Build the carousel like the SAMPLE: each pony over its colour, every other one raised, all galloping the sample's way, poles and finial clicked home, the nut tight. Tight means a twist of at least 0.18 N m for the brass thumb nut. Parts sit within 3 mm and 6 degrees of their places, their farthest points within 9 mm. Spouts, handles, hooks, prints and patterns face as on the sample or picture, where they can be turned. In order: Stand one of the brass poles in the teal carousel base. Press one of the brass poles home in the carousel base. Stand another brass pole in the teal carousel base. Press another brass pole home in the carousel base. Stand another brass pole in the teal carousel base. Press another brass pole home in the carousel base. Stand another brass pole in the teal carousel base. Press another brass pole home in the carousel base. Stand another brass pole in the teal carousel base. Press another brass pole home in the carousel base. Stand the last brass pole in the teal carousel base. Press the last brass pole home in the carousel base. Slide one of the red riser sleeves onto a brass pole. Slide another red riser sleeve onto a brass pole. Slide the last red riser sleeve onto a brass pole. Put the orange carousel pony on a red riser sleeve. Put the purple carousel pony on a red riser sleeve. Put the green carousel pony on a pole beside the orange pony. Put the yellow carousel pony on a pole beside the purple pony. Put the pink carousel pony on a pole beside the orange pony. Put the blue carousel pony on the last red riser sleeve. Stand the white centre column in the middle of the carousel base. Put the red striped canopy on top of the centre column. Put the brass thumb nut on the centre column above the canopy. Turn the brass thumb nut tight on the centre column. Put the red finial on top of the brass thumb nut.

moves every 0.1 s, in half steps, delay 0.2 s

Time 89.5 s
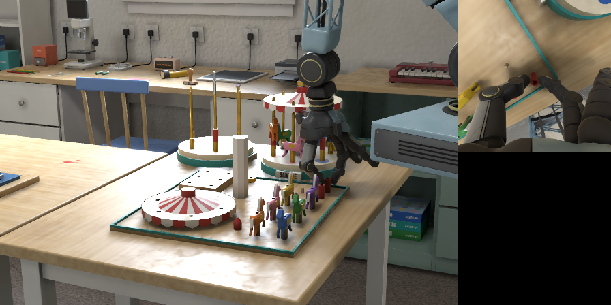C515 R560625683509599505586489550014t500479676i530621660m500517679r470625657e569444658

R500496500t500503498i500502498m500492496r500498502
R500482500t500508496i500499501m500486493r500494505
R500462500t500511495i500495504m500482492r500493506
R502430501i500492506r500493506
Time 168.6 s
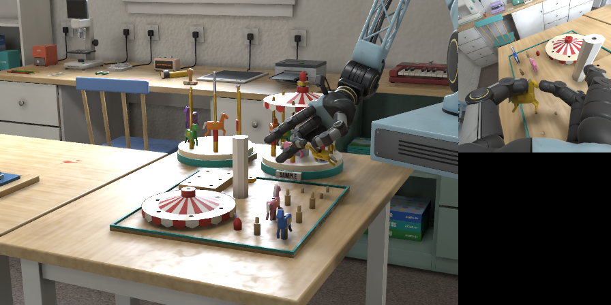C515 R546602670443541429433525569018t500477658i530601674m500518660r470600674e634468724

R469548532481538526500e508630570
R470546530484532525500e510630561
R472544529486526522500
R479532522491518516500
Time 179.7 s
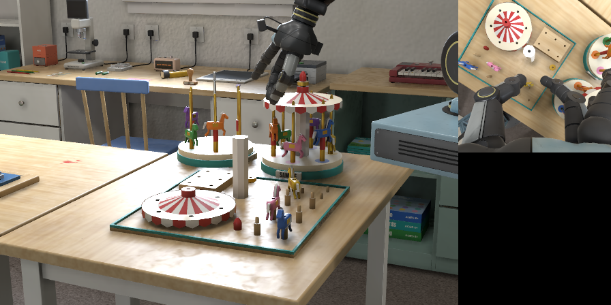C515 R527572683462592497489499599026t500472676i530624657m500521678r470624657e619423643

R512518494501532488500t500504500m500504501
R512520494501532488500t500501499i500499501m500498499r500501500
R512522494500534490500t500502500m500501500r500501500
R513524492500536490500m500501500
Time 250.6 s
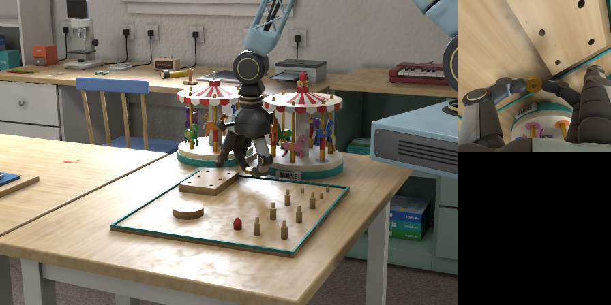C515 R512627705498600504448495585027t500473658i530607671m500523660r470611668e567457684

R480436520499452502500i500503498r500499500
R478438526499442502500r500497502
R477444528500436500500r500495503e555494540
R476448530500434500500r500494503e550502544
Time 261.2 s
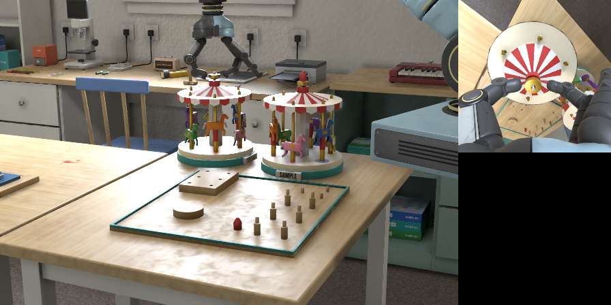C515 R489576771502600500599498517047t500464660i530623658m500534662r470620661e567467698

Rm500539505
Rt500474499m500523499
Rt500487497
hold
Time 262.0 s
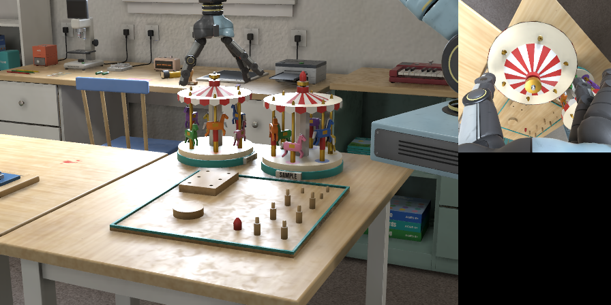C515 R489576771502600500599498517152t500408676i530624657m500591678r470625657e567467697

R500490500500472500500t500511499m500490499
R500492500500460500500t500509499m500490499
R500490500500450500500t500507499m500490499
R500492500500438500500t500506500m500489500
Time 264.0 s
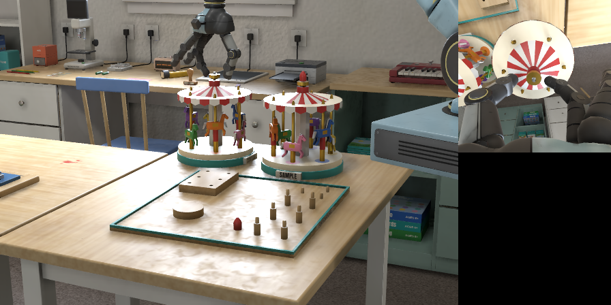C515 R488571771498600502414497551050t500456676i530624657m500529678r470625657e585469712

R500500500499416502500t500503499i500498502m500494499r500499501
R498500499500416500500t500501500i500501500m500501500r500500499
R500502500500416500500t500505500m500501500e518524526
R501500498499416502500r500501499
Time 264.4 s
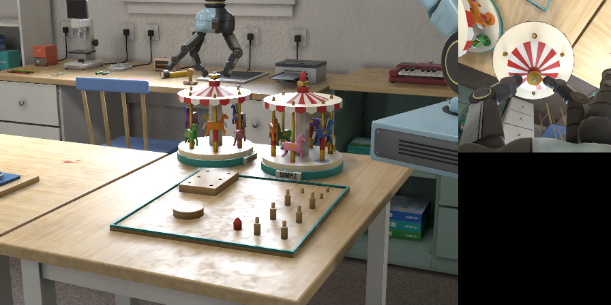C515 R488571771497600499400497493039t500464676i530624657m500526678r470624657e589473717

R501500498499416502500t500505500
R500500500499414502500t500503499i500500499m500495499r500503497
R500502500500414500500t500506498i500497502m500488497r500499501
R502502501500416500500t500501500i500502498m500499500r500503497e509528521
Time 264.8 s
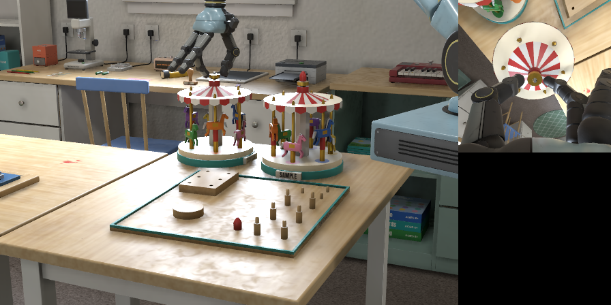C515 R488571771497600498422496437037t500468676i530623658m500528678r470622660e592477722

R500500500500416500500i500503497m500505501
R502502501499416502500i500503497
R500500500499416502500i500503497r500505496
R501500498500416500500i500503497
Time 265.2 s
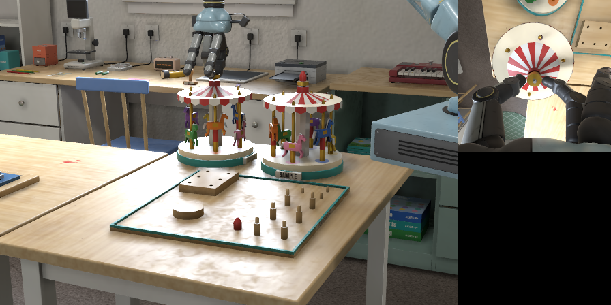C515 R488571771499600496472496404033t500470675i530619662m500527677r470621660e593483726

R498500499500418500500i500504497r500503497e499526514
R498502499498424499500m500500501
R500502500498430499500
R500500500500440500500i500505496m500499500
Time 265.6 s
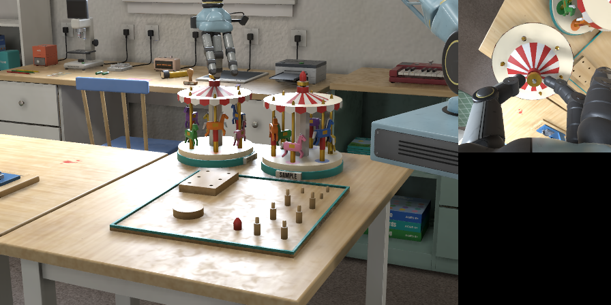C515 R488571770501600496530496405036t500470676i530618663m500529678r470625657e594487729

R500500497500450500500i500505496
R500502500500460500500i500504496
R500500500500466500500m500499500
R500500500500474500500t500503500m500496500
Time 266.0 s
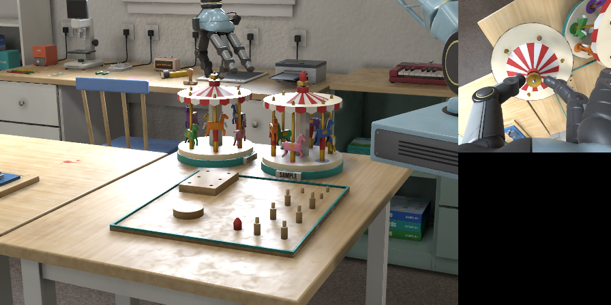C515 R489571771503600497566495425036t500470676i530623658m500528678r470625657e594490731

R500500500500482500500t500504500m500495500
R500500500500490500500t500504500m500495500e504508505
Rt500504500m500495500
Rt500499500m500499500
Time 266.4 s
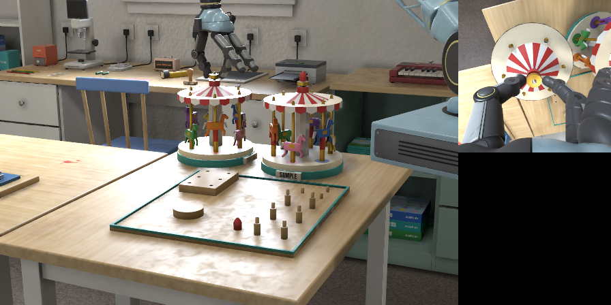C515 R488572771504600497578495437030t500472676i530621661m500525678r470625657e594491731

Rt500504499i500503497m500493498r500498502
Rt500508497i500499501m500486495r500493506
R500500500500506500500t500512496i500495504m500482493
R500500500500516500500i500493505r500492506
R500500500500532500500t500512497i500492506m500483494r500492506
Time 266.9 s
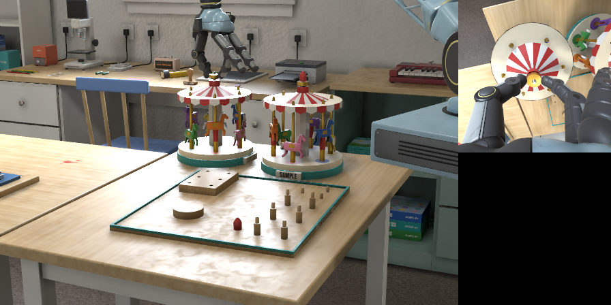C515 R489572771504600497578495438026t500473676i530620662m500522678r470623659e594492732

R500500500500552500500i500492505r500492506
R500500500500570500500t500511497i500492505r500492505
R500500500500584500500i500493504r500492505e501482491
R500500497500590500500i500493504r500492505
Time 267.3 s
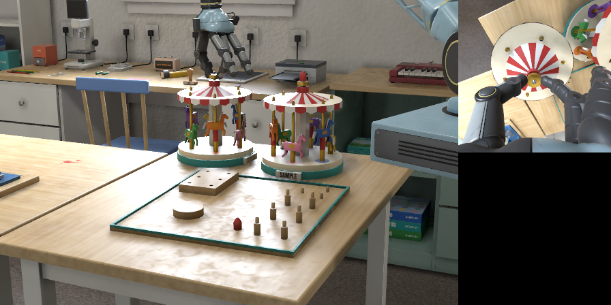C515 R489572771503600496563495422025t500474675i530611668m500522678r470613666e594491731

R500500497500594500500i500493504r500492505e490458473
R498500499501594498500i500494503r500492505
R498500499501594498500
R500500500500594500500i500497501
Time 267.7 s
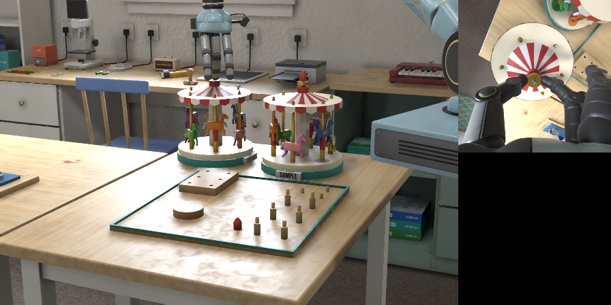C515 R489572771500600495506495400025t500474675i530602673m500522678r470604672e593485728

R500500500500594500500i500497501r500499500
R500500500500594500500i500496501
R500500500500592500500e494476478
R500500500500592500500r500498501
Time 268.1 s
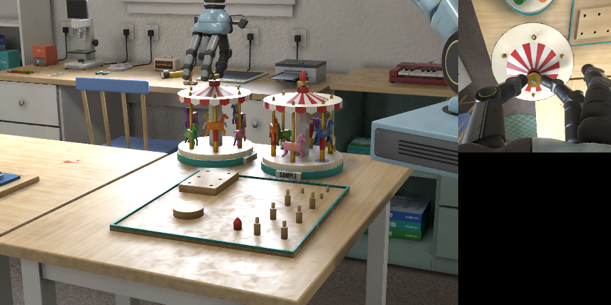C515 R488572770498600496442496418025t500474675i530597675m500522678r470598675e591478722

R500500500500594500500
R498500499501594498500
R497500500501594498500
R499500502500594500500e483480475
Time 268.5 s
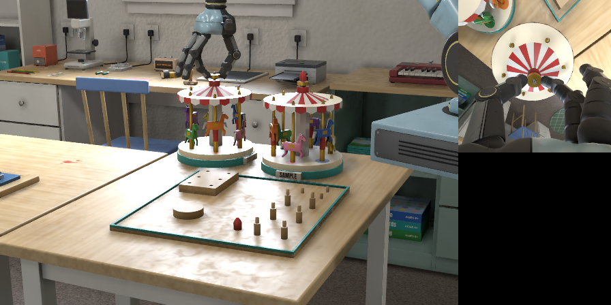C515 R488572770496600498404495471025t500474675i530594676m500522678r470597676e589473717

R500500500500594500500
R500502500500594500500
R500500500501594498500
R500500500501594498500
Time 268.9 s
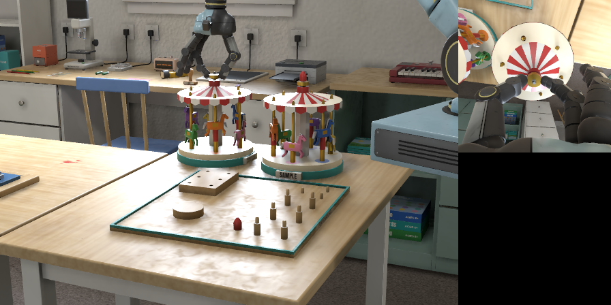C515 R488572770495600501407495537025t500474676i530594676m500522678r470596676e585468712

R500502500501594498500e474492474
R500500500501594498500
R502500501500592500500
R500500500500592500500
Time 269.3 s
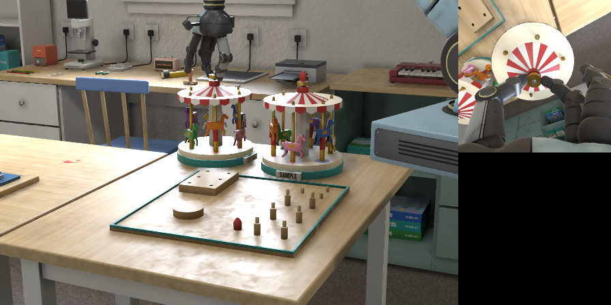C515 R488572770498600504450496586025t500474676i530594676m500522678r470596676e579465705

R502500501501594498500
R502502501501594498500
R501502498501594498500
R503500500501596498500e476504482
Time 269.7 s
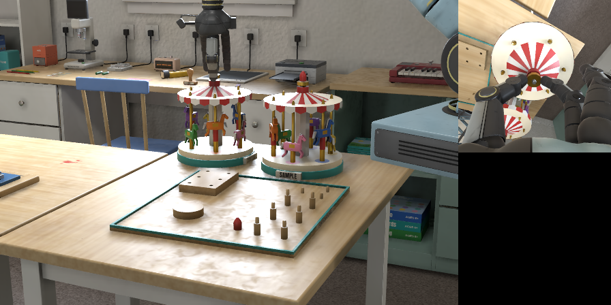C515 R488572771500600504514496599025t500474676i530594676m500522678r470596676e574465700

R500502500501594498500
R501502498500590500500
R501500498500582500500t500507498m500490497
R501500498501570498500t500501500m500498500
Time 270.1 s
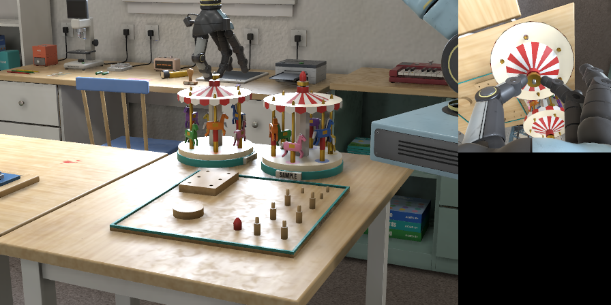C515 R488572771503600503573495569025t500474676i530594676m500522678r470596676e568466696

R501502498501552498500t500499500m500501500
R501502498500534500500
R500502500500516500500t500499500
R500500500500496500500t500499500m500500499
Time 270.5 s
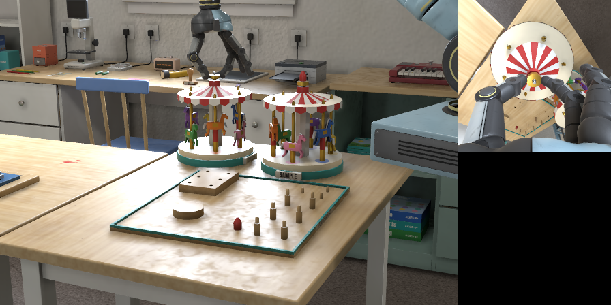C515 R488572771504600502597495525027t500473676i530594676m500523678r470596676e564466693

R500500500500476500500t500496500i500502499m500504500r500502499
R500500500500454500500
R500500500500434500500i500504498r500503498
R502498501500418500500t500500499i500514493m500502500r500515491e526494519
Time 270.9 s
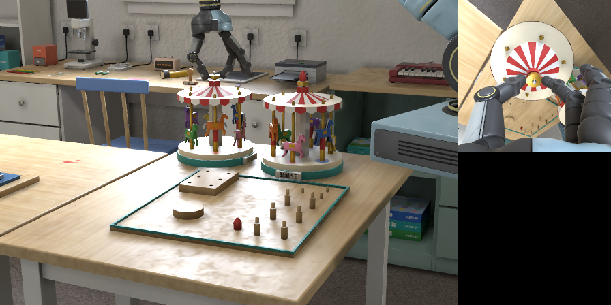C515 R488572771504600501597495525031t500471676i530594676m500525678r470596676e564467693

R502498501499408502500t500501500i500522488r500517490
R502498501499406502500i500520488r500519488
R498500499499406502500i500515489r500514490
R498500499500406500500r500510492
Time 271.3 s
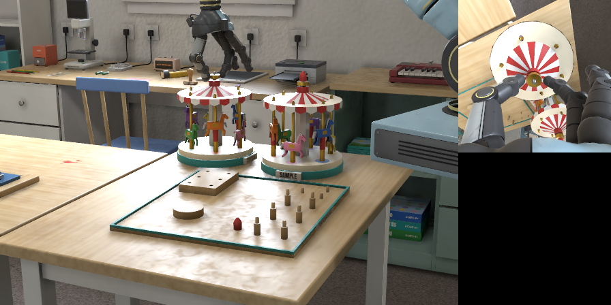C515 R488572771503600504570495571036t500469676i530608669m500528678r470608669e569465697

R502500501500406500500r500506495
R500500500499406502500i500505496
R500500500499408502500i500505496r500502498e535502530
R502500501499408502500i500505496
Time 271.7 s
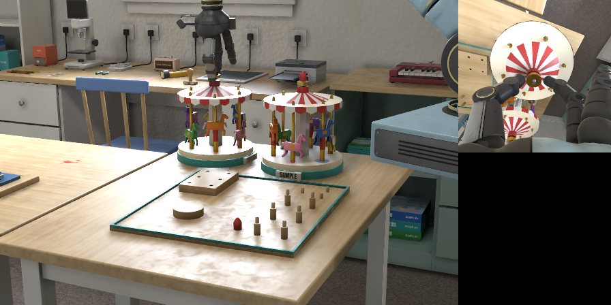C515 R488572771501600505510495599036t500469676i530619662m500528678r470623659e574465700

R502500501499406502500
R500498500500406500500r500503497
R498498499500408500500
R500500500499408502500
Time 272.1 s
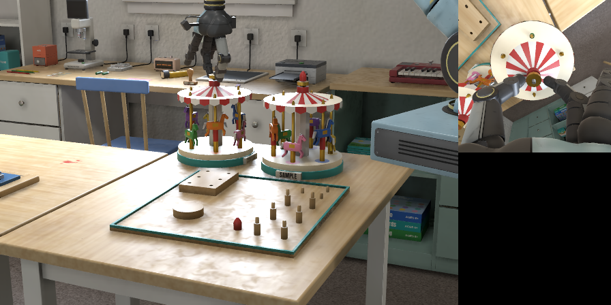C515 R488572771497600504447495584036t500469676i530624658m500528678r470622659e580466706

R502502501499406502500e529520536
R502500501500406500500
R501498498500406500500
R500500497498408499500
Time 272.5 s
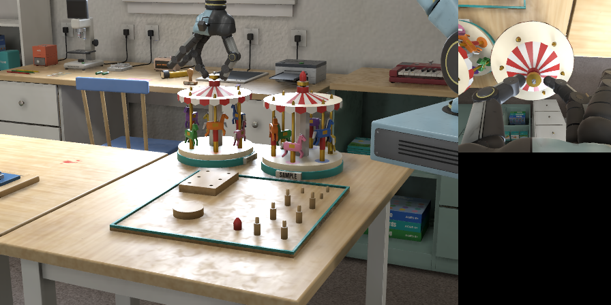C515 R488572771495600501406495533036t500469676i530624657m500528678r470622659e585468712

R500502500498408499500
R499500502499406502500e516530532
R500500500499406502500
R503500500499408502500
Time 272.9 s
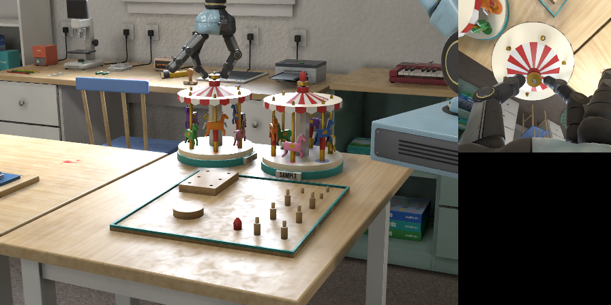C515 R488572770496600498405496468036t500469676i530624657m500528678r470623659e589473717

R498500499500408500500
R500500500500406500500
R500500500500406500500e505532524
R502500501500408500500
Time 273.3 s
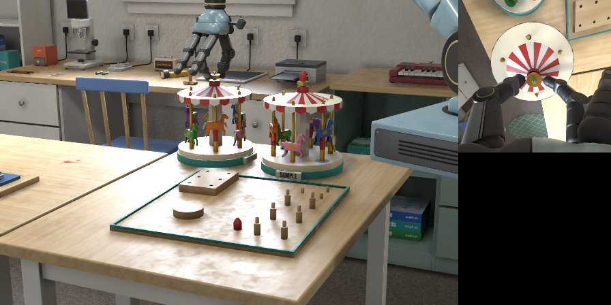C515 R488572770498600496445495416036t500469676i530624657m500528678r470623659e591478723

R500500500500408500500
R498500499500408500500
R498502499500410500500
R500500500500416500500e504522515
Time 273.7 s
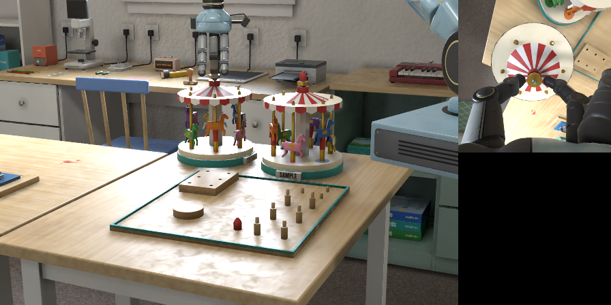C515 R488572771501600495508495400036t500469676i530624657m500528678r470623659e592484727

R500498500499428502500
R502500501500444500500t500502500m500498500r500502498
R500500500500462500500t500505500m500495500
R500500497500476500500t500505500
